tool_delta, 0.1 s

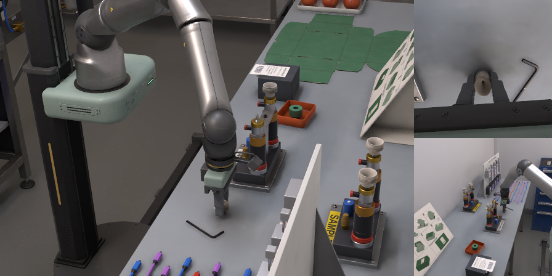R -2 978 1354, 0 100 0, -31 0 -95, 25. Base. Camera 999, -2 50 87, 100 4 0

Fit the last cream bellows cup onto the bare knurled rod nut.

R500498469500500500493 B500500500
